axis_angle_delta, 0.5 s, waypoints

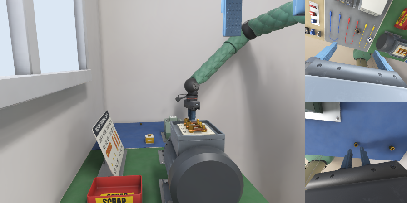R 499 -712 53, 0 0 -100, 25 -97 0, 24. L 734 347 432, 0 0 -100, 0 -100 0, 110. Base. Camera 861 558 389, -10 -98 -16, -99 11 -3

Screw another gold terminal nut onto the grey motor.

right position: 0.6 0.1 -3.6; rotation: -0.02 0.07 -1.00 3.9
left position: 0.0 0.0 0.0; rotation: -0.74 -0.66 0.11 0.1
base: 0.0 0.0 0.0
